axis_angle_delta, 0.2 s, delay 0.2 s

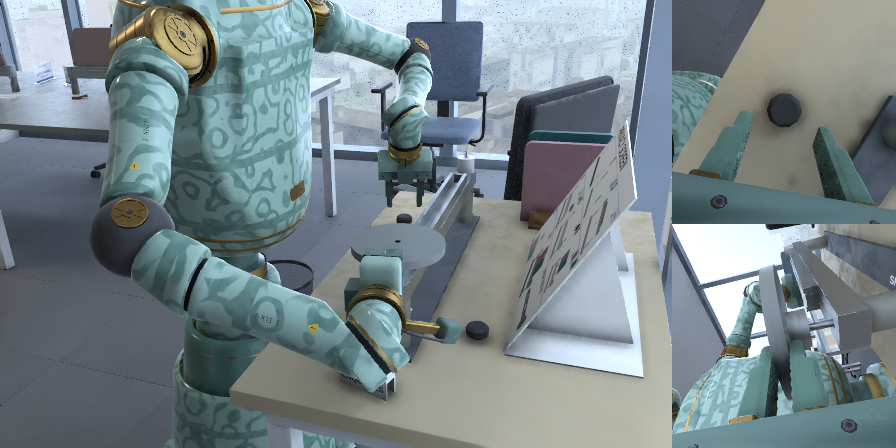R 412 -254 174, -16 99 0, 0 0 -100, 12. L 280 267 64, -9 29 -95, 95 31 0, 53. Base. Camera 644 -1009 559, -35 85 -38, 93 37 -4

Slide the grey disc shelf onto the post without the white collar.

right position: 0.0 0.0 -0.5; rotation: 0.96 0.03 -0.28 0.3; gripper: 0.0
left position: 0.0 0.0 0.0
base: 0.0 0.0 0.0
